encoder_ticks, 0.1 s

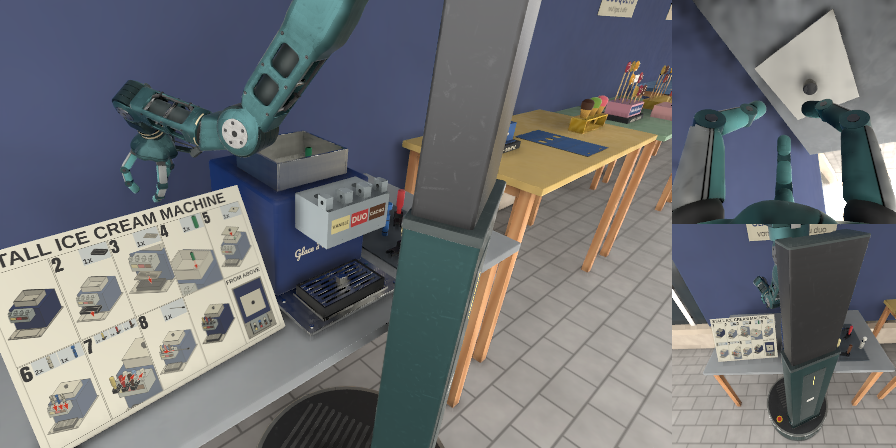R joints -5 28 72 -37 -85 -91, 598 -11 888, 23 7 -97, -17 99 4, 49, tips 0 -33 153, 28 16 152, -28 16 152. Torso joints 750. Base. Camera -201 616 1312, 38 -79 -47, -89 -45 5
1989,2369,2873,1627,1077,1011,49,0,-33,153,28,16,152,-28,16,152,750,0,0,2048

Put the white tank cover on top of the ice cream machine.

1977,2350,2790,1670,1187,1082,49,0,-33,153,29,16,152,-28,16,152,750,0,0,2048
